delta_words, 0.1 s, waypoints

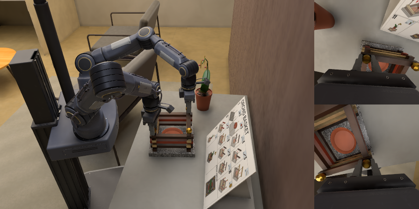R -64 792 881, 0 100 1, -31 1 -95, 25. L 109 789 1028, 1 100 0, 1 0 -100, 25. Base. Camera 937, -4 59 81, 100 6 0

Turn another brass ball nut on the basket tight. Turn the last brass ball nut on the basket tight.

R up 1 cw 25 close 25 L left 3 up 1 near 1 cw 28 tipleft 1 close 25 B500500500
